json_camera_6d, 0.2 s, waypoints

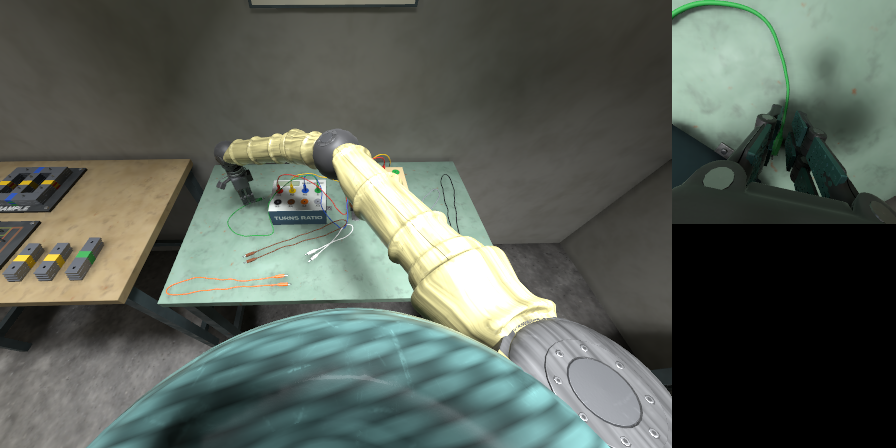R -374 -109 1050, 2 59 81, -45 -71 53, 16. Base. Head -16 53. Camera 809, 0 -60 -80
{"arm": {"position": [-0.374, -0.109, 1.050], "rotation": [-0.891, 0.376, -0.256, -0.454, -0.714, 0.532], "gripper": 0.016}, "base": [0.000, 0.000, 0.000], "head": [-0.279, 0.924]}

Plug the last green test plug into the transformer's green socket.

{"arm": {"position": [-0.375, -0.102, 1.060], "rotation": [-0.891, 0.376, -0.255, -0.454, -0.715, 0.531], "gripper": 0.016}, "base": [0.000, 0.000, 0.000], "head": [-0.278, 0.924]}
